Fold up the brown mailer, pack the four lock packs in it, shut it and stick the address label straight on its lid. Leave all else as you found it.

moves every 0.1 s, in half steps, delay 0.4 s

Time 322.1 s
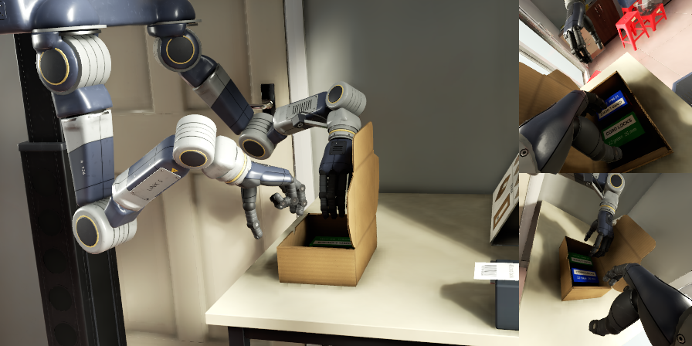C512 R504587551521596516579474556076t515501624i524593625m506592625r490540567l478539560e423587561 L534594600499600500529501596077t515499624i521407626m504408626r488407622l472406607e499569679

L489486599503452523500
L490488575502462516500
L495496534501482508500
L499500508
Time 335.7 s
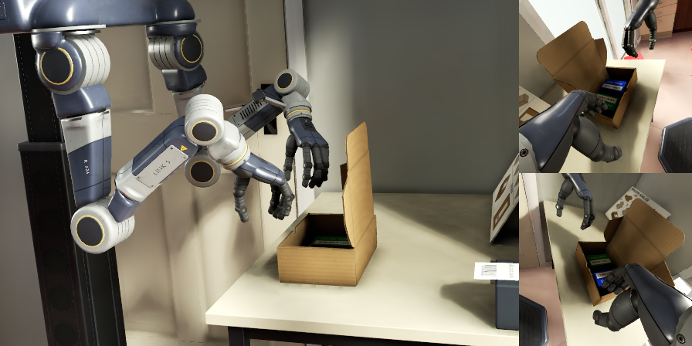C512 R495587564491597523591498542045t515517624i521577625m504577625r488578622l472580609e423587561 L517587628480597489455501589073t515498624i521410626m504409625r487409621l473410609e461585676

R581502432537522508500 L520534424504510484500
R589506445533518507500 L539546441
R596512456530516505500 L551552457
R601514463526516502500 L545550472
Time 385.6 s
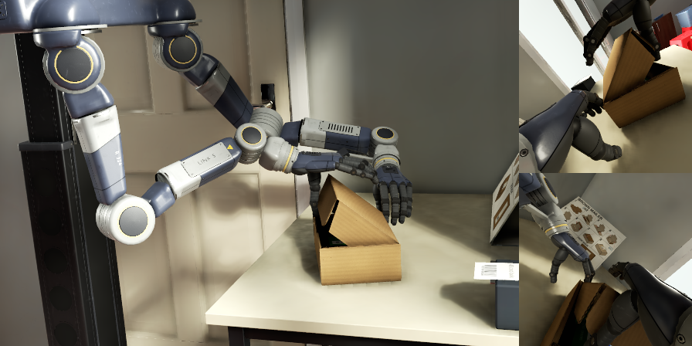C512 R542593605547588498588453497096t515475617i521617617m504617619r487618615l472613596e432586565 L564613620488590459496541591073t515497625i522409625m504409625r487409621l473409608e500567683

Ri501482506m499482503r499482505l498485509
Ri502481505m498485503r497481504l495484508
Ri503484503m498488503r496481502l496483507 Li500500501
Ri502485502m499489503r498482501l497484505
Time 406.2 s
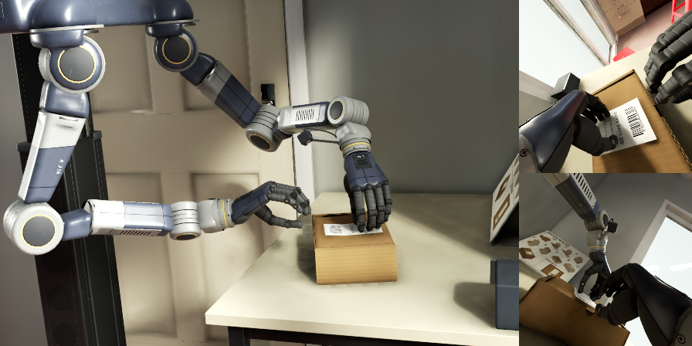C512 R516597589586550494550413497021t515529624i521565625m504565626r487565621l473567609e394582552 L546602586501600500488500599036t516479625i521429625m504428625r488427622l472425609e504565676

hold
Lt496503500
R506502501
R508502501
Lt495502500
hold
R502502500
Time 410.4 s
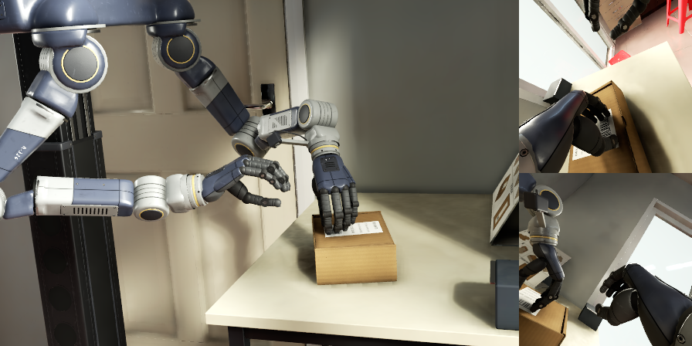C512 R506577559586550494550414497021t515529624i521565625m504565626r487565621l473567609e374569542 L530603588501600500488500599036t517479624i521428626m504428625r488427622l472425609e495572680

Rt500487500 L476444587502482500500i500498500
L472450601502478500500l500498499
L472454603500476500500
Rl500501500 L472456603500476502500
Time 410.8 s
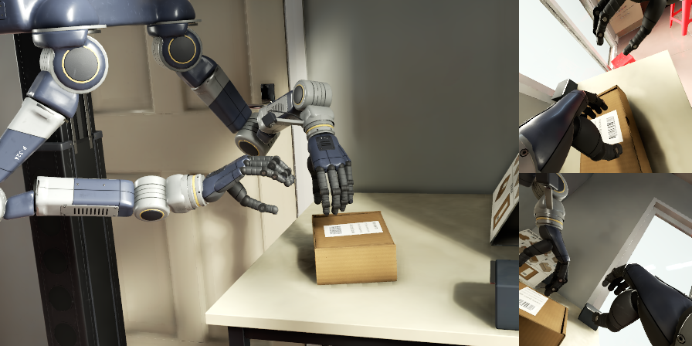C512 R506577559586550494550414497058t515510625i521584626m504583625r487580622l472586609e374569542 L528591594500600500483500599073t517496624i521409625m504408625r487412622l472409609e496570683

L472454603502476502500e446504536
L473458597502478500500e456498534
L483474560502488500500e475498520
L493492519
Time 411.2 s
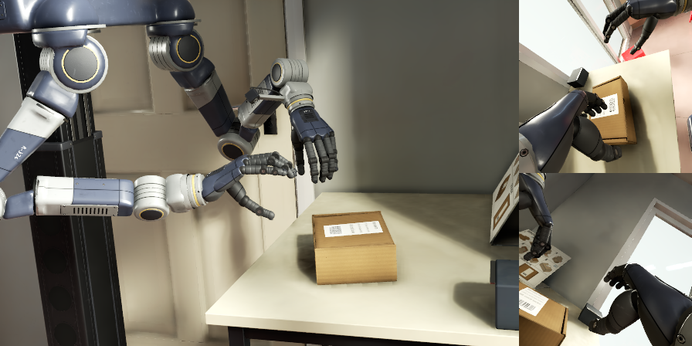C512 R506577559586550494550413497076t515501625i521592625m504592625r487593622l473594607e374569542 L523579615501600499467501594074t515498625i521409625m504409625r487409622l473410609e484573692

hold
hold
hold
hold
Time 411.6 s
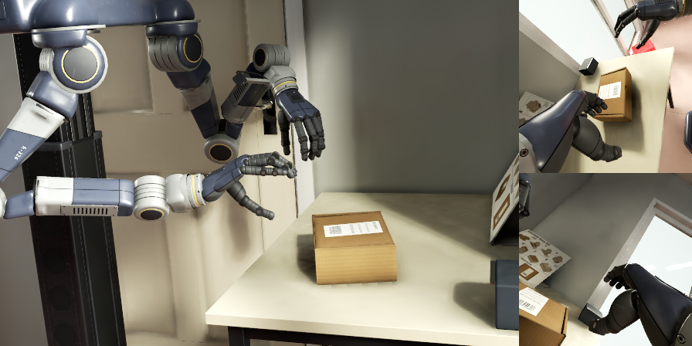C512 R506577559586550494550413497076t515501625i521592625m504592625r487593622l473594607e374569542 L518572631501600500455501589074t515498625i521409625m504409625r487409622l473411609e474574698

L497498504
R496498501
hold
R498500502
hold
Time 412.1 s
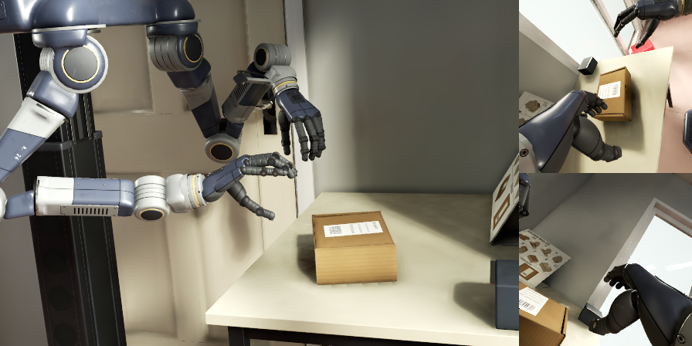C512 R506577559586550494550414497076t515501625i521592625m504592625r487593622l473594607e374569542 L518572631500600500455500589074t515498625i521409625m504409625r487409622l473411609e474574698

hold
hold
hold
R498498500
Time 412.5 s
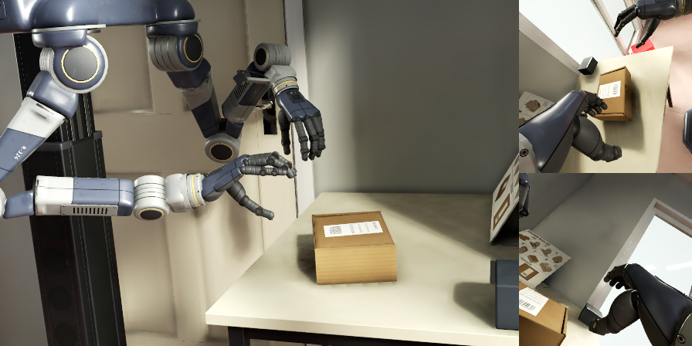C512 R506577560586550494550414497076t515501625i521592625m504592625r487593622l473594607e374569542 L518572632500600500455500589074t515498625i521409625m504409625r487409622l473411609e474574698

hold
hold
hold
hold
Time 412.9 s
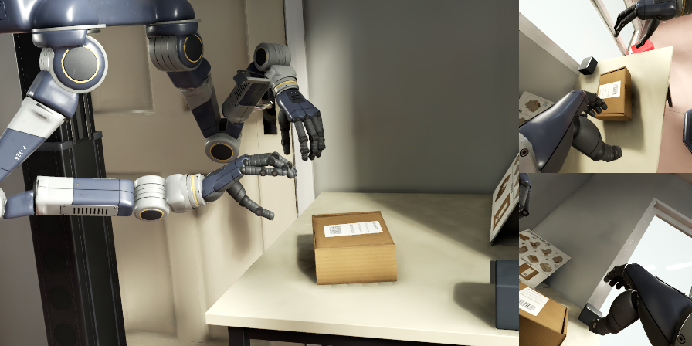C512 R506577560586550494550414497076t515501625i521592625m504592625r487593622l473594607e374569542 L518572632500600500455500589074t515498625i521409625m504409625r487409622l473411609e474574698

hold
hold
hold
hold
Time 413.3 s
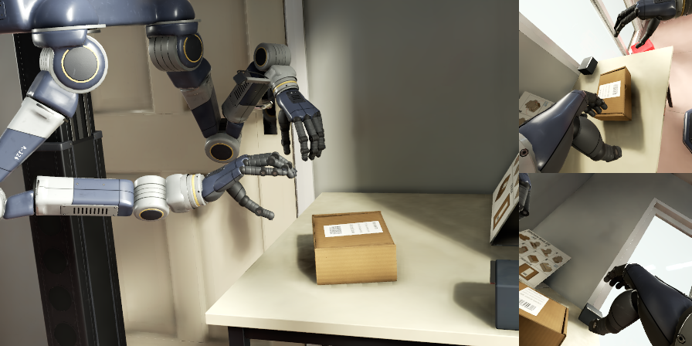C512 R506577560586550494550414497076t515501625i521592625m504592625r487593622l473594607e374569542 L518572632500600500455500589074t515498625i521409625m504409625r487409622l473411609e474574698

done
